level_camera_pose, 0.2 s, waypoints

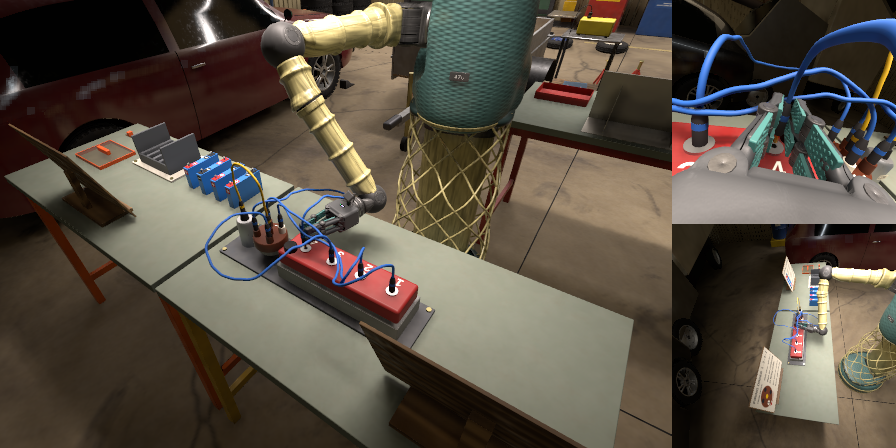R -98 649 777, -78 0 -62, -62 0 78, 14. Camera 815, -2 63 78, 100 4 0
R475662444422500438438500578014

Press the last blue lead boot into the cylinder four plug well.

R475662444422500438438500578000
